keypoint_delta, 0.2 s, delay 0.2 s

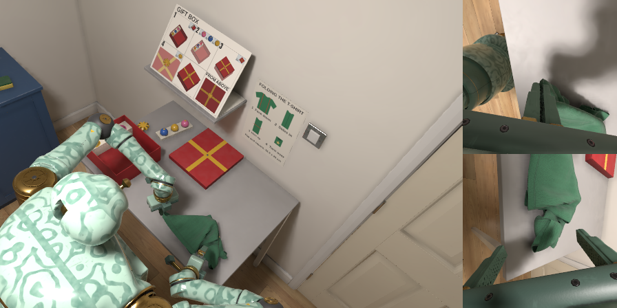R 81 1222 466, 26 74 62, 29 -67 68, 110. L -77 1232 673, 0 100 0, 86 1 51, 3. Base. Camera 2097, 13 77 63, 99 -16 0

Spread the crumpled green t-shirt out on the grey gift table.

R500500500 L467498529491500501504500499 B500500500
